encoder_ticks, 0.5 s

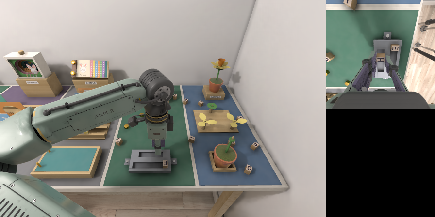R joints -81 101 73 134 -110 -94 28, 546 67 66, 0 0 -100, -99 -13 0, 21. Torso joints 597. Base. Camera 240 11 513, 75 10 -66, 13 -99 0
1126,3196,2878,3570,799,974,2363,21,597,0,0,2048

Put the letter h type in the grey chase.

1129,3187,2918,3585,833,999,2355,17,598,0,0,2048
